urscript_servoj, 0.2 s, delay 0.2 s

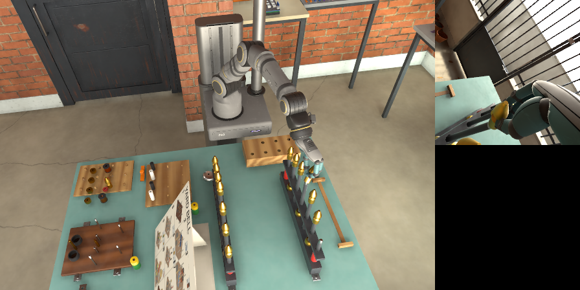R joints -35 30 -25 67 12 39 -12, 631 181 272, 20 -9 -97, 92 36 16, 3, tips 12 30 104, 20 50 106, 5 41 101. Torso joints 549. Base. Camera 1216 -122 1070, -68 4 -73, 11 99 -5
servoj([-0.6065, 0.5177, -0.4377, 1.1745, 0.2058, 0.6738, -0.2077])
rq_move(246)
set_thumb([0.012, 0.030, 0.104])
set_index([0.020, 0.050, 0.106])
set_middle([0.005, 0.041, 0.101])
set_torso([0.549])
set_base([0.000, 0.000, 0.0000])

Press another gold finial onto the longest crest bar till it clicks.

servoj([-0.5880, 0.5424, -0.4352, 1.1184, 0.2136, 0.7365, -0.2023])
rq_move(255)
set_thumb([0.013, 0.032, 0.104])
set_index([0.019, 0.046, 0.104])
set_middle([0.005, 0.044, 0.103])
set_base([0.000, 0.000, 0.0001])
